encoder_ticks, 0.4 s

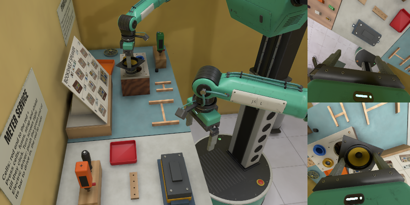R joints 28 56 -45 102 58 -84 64, 510 -383 234, 0 1 -100, 51 86 1, 89. L joints 54 52 -64 105 68 -91 48, 550 290 333, 0 0 -100, 0 -100 0, 110. Torso joints 929. Base. Camera 938 737 963, -34 -68 -65, -89 46 -1
2362,2689,1534,3207,2713,1089,2782,89,2657,2639,1317,3247,2823,1007,2596,110,929,0,0,2048

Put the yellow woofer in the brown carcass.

2324,2808,1515,3235,2775,1177,2380,79,2657,2639,1317,3246,2823,1007,2595,110,929,0,0,2048
